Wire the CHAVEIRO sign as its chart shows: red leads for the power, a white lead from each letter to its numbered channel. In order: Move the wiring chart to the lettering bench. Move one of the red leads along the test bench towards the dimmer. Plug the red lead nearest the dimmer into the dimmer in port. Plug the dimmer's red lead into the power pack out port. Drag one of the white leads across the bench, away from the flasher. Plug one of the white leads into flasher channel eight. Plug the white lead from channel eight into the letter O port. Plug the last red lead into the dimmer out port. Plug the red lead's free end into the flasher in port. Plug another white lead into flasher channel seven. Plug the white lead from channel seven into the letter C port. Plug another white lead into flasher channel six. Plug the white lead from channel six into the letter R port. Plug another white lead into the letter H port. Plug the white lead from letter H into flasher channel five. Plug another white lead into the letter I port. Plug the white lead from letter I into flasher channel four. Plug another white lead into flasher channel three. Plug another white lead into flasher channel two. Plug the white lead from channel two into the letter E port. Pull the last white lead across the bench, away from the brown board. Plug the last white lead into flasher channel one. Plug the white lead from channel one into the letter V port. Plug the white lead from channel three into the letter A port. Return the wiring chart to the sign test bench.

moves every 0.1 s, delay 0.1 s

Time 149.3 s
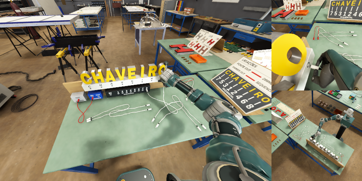C545 R554634402467576556594530515004t517529607i519554609m506543574r490541566l479539559e586591298 E489546

Rt501508497i501495496m500500497r500500497l500500497
Rt501507497i501493496m500500497l501500497
R500498499497500499500t501507497i501492496m500500497r500500497
R500497500492500498500m500500497r500500497l501501497
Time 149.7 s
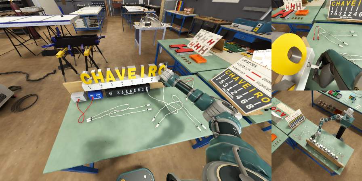C545 R554634402467576556594530515001t518533606i519555608m506543571r490541563l479539557e586591298 E489546

R500497501491500498500m500500497
R499497501495500499500i502491495m500500497r500500497
R499498500m500500497r500500497l500500498
hold
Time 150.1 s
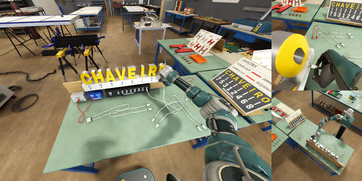C545 R554633402469582548595529512000t517534606i519555608m507544568r490541560l479540554e583590301 E489546

Rm500500497r500501497l500500498
R499499500499503499500t502512493i502486491m500501498r499501499l500501499
R497498500497508499500t503519488i503480485
R496498500497509500500t503520487i504479484m500501499r499501499
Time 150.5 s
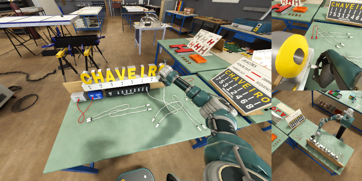C545 R554633402470583547595529511000t517534606i520555608m507544564r490541557l479540552e582590302 E489546

R497499501499505500500t504522486i505478484l500501499
R499499502
R499498503r500501499
Rm500500499
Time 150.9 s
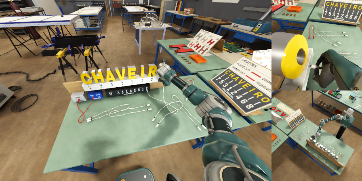C545 R553633402474584548596529502000t516534606i519554608m507545563r490542557l478541551e579590304 E489546

R498499503
hold
hold
R498499504
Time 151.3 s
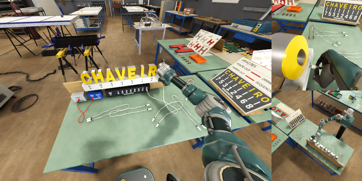C545 R553633403474584548596529502000t515534607i519554609m507545563r490543556l478542551e579590305 E489546

R498500505
R497500506
R497499507e496496505
R496499508
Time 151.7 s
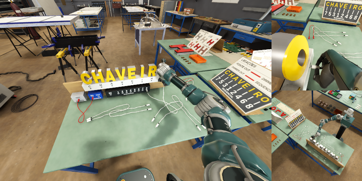C545 R553633403474584548596529502000t514535606i519554608m507545562r490543556l478542551e578590305 E489546

R496498509
hold
hold
hold
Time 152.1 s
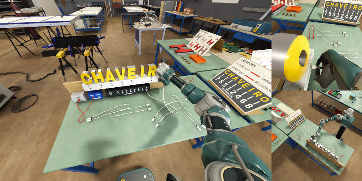C545 R553633404474584547596529502000t512535606i519554608m507545562r490543556l478542551e577589307 E489546

R497499505
R498499503
R499499501
R499499500t506516491i504483489
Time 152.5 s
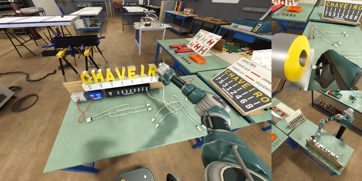C545 R554633404474584548596529502000t513535606i519554608m507545562r490543556l478542551e578589306 E489546

R499499500t502506497i501493497
Rt499500500i500500501
Rt500499500i500501500
Rt500498499i500501499
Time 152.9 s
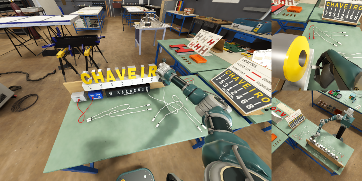C545 R554633403474584548596529502000t512535606i519555609m507545562r490543556l478542551e579589305 E489546

Rt501497500i500502499
Rt501494500i499507499m500500502r500499501l500499501
Rt504491501i499511499m500499506r500499504l500499504
Rt504493500i499507499m500499509l500499503
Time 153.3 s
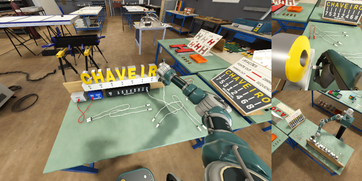C545 R554633403474584548596529502005t512531606i518558608m507545563r490542556l478541551e579589304 E489546

Rt504499500i500503500m500499507r500499507l501498506
Rt502503500m500500506l500500503
R499499498t501504500r500499505l500500503
Rr500500502l500500502
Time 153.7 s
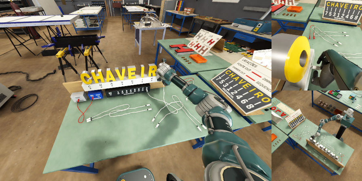C545 R554633403474584548596529502013t517526606i518566608m507543572r490541563l478539557e579589304 E489546

R499499497r500500502
R500497497r500500501
R501490493l501500501
R502483488
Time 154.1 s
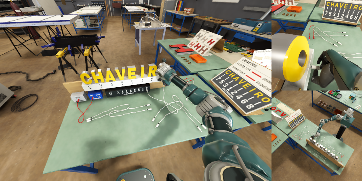C545 R554633402474584548596529502011t517529606i518565608m507544574r490540566l478539559e579589304 E489546

R502480485
R501481485
R500488490
hold
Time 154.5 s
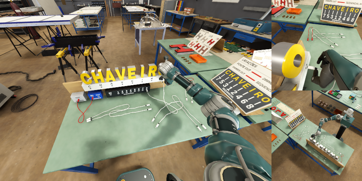C545 R555625397474584548596529502011t517529606i518565608m507544574r490540566l479539559e584587301 E489546

hold
hold
R501494486
R503490472
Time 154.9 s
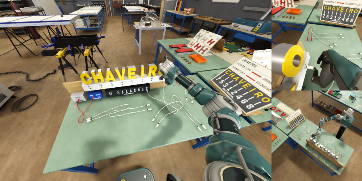C545 R555625397474584548596529502011t517529606i518565608m507544574r490540566l479539559e584586301 E489546

R504491462e524494481
R502495460e524493479
R501498461
R501498463
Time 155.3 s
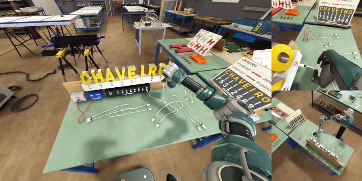C545 R556621383474584548596529502011t517529606i518565608m507544574r490540566l479539559e593584293 E489546

R502497466
R503496472
R501498483
hold
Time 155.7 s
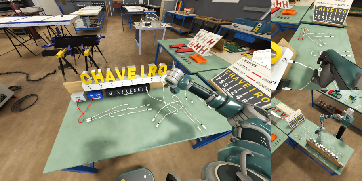C545 R557620369474583548596529502011t517529606i518565608m507544574r490540566l479539559e601582285 E489546

hold
hold
R501490509502498500500
R502482520504496500500
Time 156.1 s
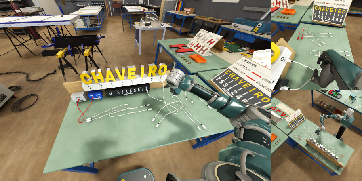C545 R557620368474584548596529502011t517529606i518565608m507544574r490540566l479539559e601582284 E489546

R501485530505495501500
R499494535506495501500
R497505535505495501500e489505512
R495513531504496501500e488506512
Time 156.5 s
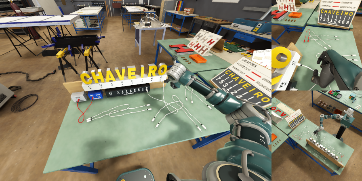C545 R558615380470580551595529510011t517529606i518565608m507544574r490540566l479539559e598582288 E489546

R494518523503498500500
R494519516503499500500
R496513507
R498504501
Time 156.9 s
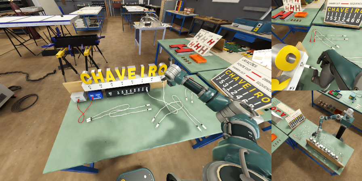C545 R556622391467578553594530516011t517529606i518565608m507544574r490540566l479539559e594585292 E489546

hold
hold
hold
hold
R500505506
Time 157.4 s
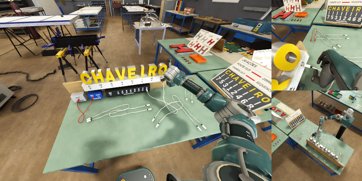C545 R556624392467577554594530516011t517529606i518565608m507544574r490540566l479539559e593586292 E489546

R500511513501499500500
R498513516
R497513513501500500500
R496511510501500500500
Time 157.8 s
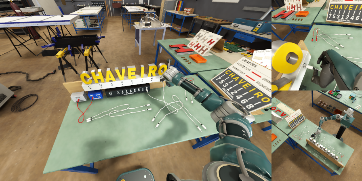C545 R556628397466577554594530517011t517529606i518565608m507544574r490540566l479539559e590588295 E489546

R496510507
R496508506501500500500
R496507505
R497504502
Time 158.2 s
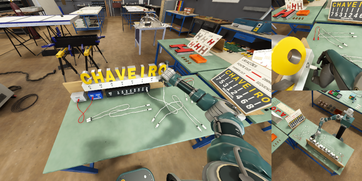C545 R554632401466577555594530517011t517529606i518565608m507544574r490540566l479539559e587590297 E489546

hold
hold
hold
Rt500503500i500497500
Rt500505500i500495500
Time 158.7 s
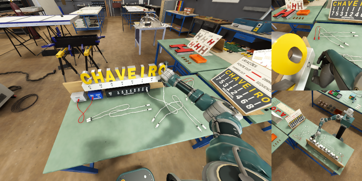C545 R554634402466576555594530517011t517529606i518565608m507544574r490540566l479539559e586591297 E489546

hold
Rt500498500i500495500
Ri501495500
Ri501495500
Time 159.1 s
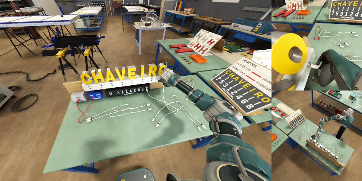C545 R554634402466576555594530517006t517531607i518560608m507544574r490540566l479539559e586591297 E489546

Ri501495500
Ri500495500
Ri500495500
Rt501501499i500499499
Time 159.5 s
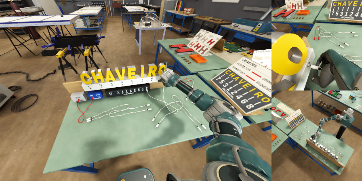C545 R554634402466576555594530517005t517529607i519554608m507544574r490540566l479539559e586591297 E489546

Rt501505498i501497497m500500499r500500499l500500499
Rt501508497i501494496m500500497r500500497l500500497
Rt501509497i502493496
R499498499496501499500i501492496m500500497r500500497
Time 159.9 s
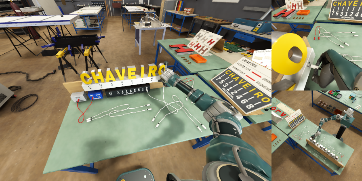C545 R554634402466576555594530517002t518532606i519554608m507544572r490540564l479539558e586591297 E489546

R499497500493502498500t500507497m500500497r500500497l501501498
Ri501491495m500500497l501501498
Rm500500497r500500497l501501498
Rm500500497r500500497l500500498
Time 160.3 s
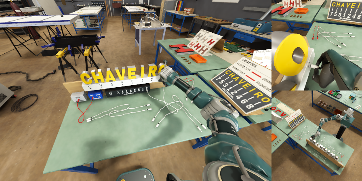C545 R554633402468580550595529514001t517534606i519554609m507544568r490540561l479540555e584590300 E489546

hold
Rm500500497r500501497l500500498
R498499499500504500500t502513492i503485490m500501498l500501498
R497499499500510500500t503519487i505479484
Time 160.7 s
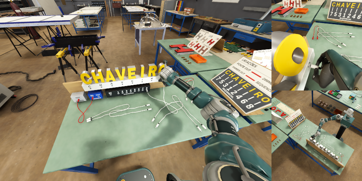C545 R554633402468580551595529513001t517534606i519554609m507544565r490541558l478540553e584590300 E489546

R496499500500509500500t503520487m500501499r500501499
Rt504521487i505478484
Rm500500499r500501499
R499498501r499501499
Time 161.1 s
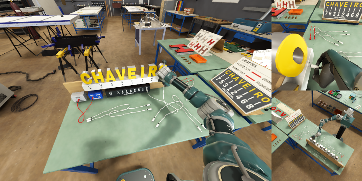C545 R553633402473580553596529504000t517534606i519554609m507545564r490542557l478541552e581591302 E489546

hold
hold
R499498503
R499498504e498496504
R498498505
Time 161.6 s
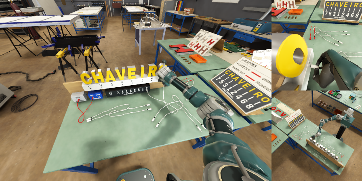C545 R553633403473580553596529504000t516534606i519554609m507545563r489542556l478541552e581591302 E489546

R498498506
R498498507
R498498507
hold
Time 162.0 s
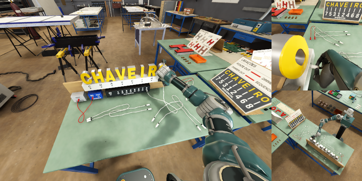C545 R553633404473580553596529504000t515535606i519554609m507545563r489542556l478541552e580590304 E489546

hold
R498499504
R498499501
R499499499
R499499498t504516491i504482488
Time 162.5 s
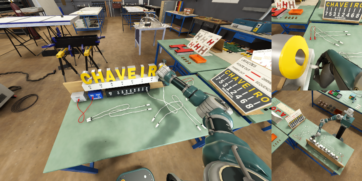C545 R553633404473580553596529504000t515535606i519554609m507545563r489542556l478541552e580590304 E489546

R499499498t501506497i501493497
Rt499500500i500500501
R498499498t499499500i500501500
Rt500498499i500501499
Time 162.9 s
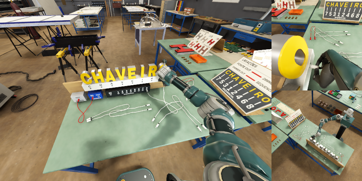C545 R553633403473580554596529504001t515534607i518555609m507545563r489542556l478541552e581590302 E489546

Rt500497499i500501499
Rt500494500i499506499m500500502r500499501l500499501
Rt501492500i499510499m500499506r500499504l500499504
Rt502496500i499510498m500498507l500499503
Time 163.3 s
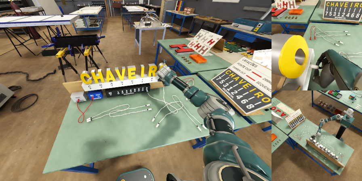C545 R553633402473580553596529504006t515530606i518558609m507545563r489542556l478541552e581590302 E489546

Rt502501500i499504500m500499507r500499507l501498504
Rm499500505l501498503
Ri500498501m499501504r500499505l501499503
R500499498
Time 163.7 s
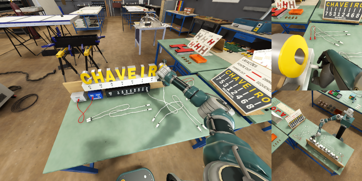C545 R553633402473580553596529504012t517528607i517566608m507543572r490540563l478539556e581590302 E489546

Rl501500502
R500497496
R502489485l500500501
R504482473
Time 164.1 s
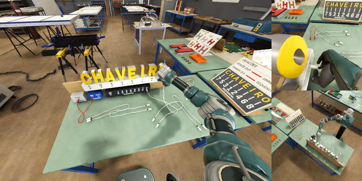C545 R553632402473580553596529504011t517529607i517566608m506544574r490540566l479538559e582590301 E489546

R505480463
R504482458e527490479
R502486455e527488477
R502488454499500500500
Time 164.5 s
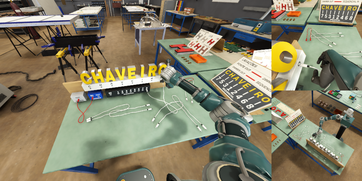C545 R555625388473580554596529504011t517529606i517566608m506544574r490540566l478539559e592587294 E489546

R502489455
R503490459
R502494474
hold
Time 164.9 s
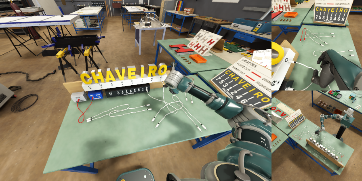C545 R556621370473580554596529504011t517529606i517566608m506544574r490540566l478539559e601583283 E489546

hold
hold
hold
hold
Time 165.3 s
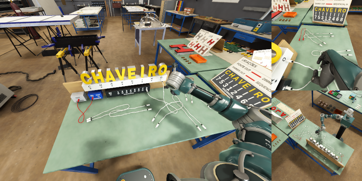C545 R556620368473580553596529504011t517529606i517566608m506544574r490540566l478539559e602582282 E489546

B500499500
B501496500
B502492500
R500500499 B503486500
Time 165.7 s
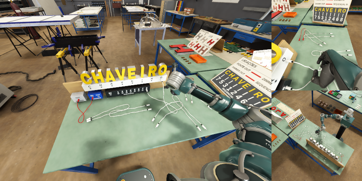C545 R557620368473580553596529504011t517529606i517566608m506544574r490540566l478539559e603582282 E489546

B503481500
B504477500
B505474500
B506470500
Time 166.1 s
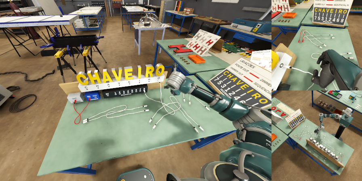C545 R557620368473580553596529504011t517529606i517566608m506544574r490540566l478539559e603582282 E489546

B507466500
B508463500
B508460500
B508457500
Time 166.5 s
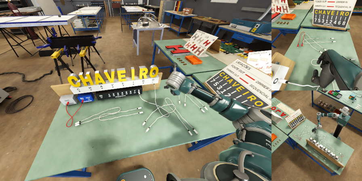C545 R557620368473580553596529504011t517529606i517566608m506544574r490540566l478539559e603582282 E489546

B508454500
B509452500
B510451500
B510450500
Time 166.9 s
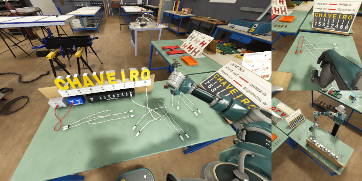C545 R557620368473580553596529504011t517529607i517566608m506544574r490540566l478539559e602582282 E489546

B510449500
B510449500
B510449500
B509450500
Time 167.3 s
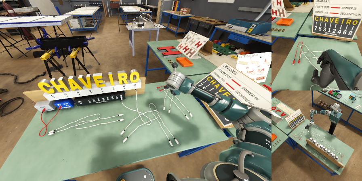C545 R556620368473580553595529504011t517529607i517566608m506544574r490540566l478539559e602582282 E489546

B509450500
B509452500
B510454500
B509456500
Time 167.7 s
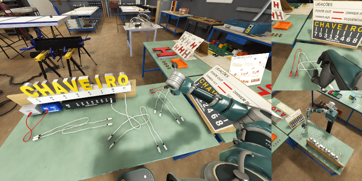C545 R556620368473580553595529504011t517529606i517566608m506544574r490540566l478539559e602582282 E489546

B508458500
B507461500
B507464500
B507468500
